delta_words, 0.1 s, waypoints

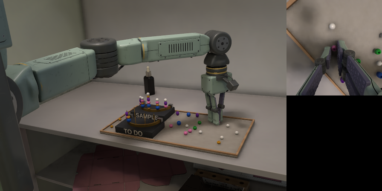R 208 405 935, 0 100 0, -88 0 -47, 12. Base. Camera 431, -3 32 95, 100 8 0

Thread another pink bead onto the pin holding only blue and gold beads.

R left 30 up 30 tipaway 0 close 2 B500500500
